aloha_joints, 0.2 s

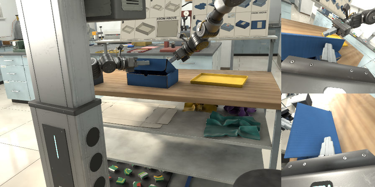R joints 78 25 -123 76 -3 30 -117, 566 -55 110, -2 82 -57, 100 3 0, 0. L joints 32 27 -107 108 61 -21 -141, 448 13 126, 81 -58 -11, -55 -80 23, 0. Torso joints 836. Base. Camera -595 -582 331, 81 50 -29, 51 -86 -5
[0.562, 0.464, -1.860, 1.878, 1.059, -0.369, -2.469, 0.00, 1.358, 0.444, -2.150, 1.323, -0.053, 0.516, -2.033, 0.00, 0.836, 0.000, 0.000, 0.000]

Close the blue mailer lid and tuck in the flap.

[0.546, 0.455, -1.861, 1.838, 1.061, -0.341, -2.456, 0.00, 1.349, 0.439, -2.150, 1.314, -0.050, 0.518, -2.036, 0.00, 0.836, 0.000, 0.000, 0.000]
